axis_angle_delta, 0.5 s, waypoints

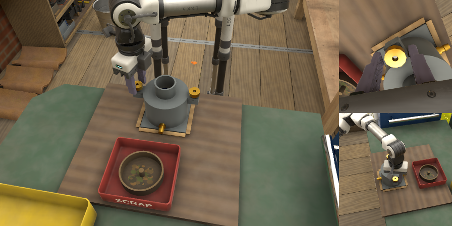R 653 -138 126, 0 0 -100, -91 42 0, 38. Camera 1198 7 665, -64 -7 -77, -7 100 -3

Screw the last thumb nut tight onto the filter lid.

position: 0.0 0.0 0.0; rotation: 0.00 0.00 1.00 62.3
